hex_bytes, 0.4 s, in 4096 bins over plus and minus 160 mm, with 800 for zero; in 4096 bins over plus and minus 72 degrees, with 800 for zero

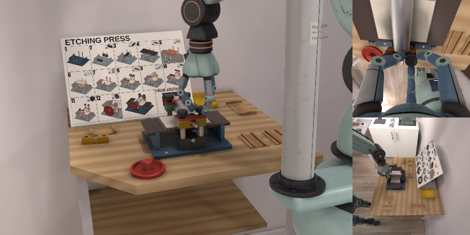R 58 354 979, 0 100 -1, 99 0 -17, 31, tips 0 -23 147, 21 12 147, -21 12 147. Base. Camera 482, -1 36 93, 100 2 0

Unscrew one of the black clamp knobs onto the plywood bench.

805800818803808989EF48008577E778E7C27DA8697BE7DA800800800
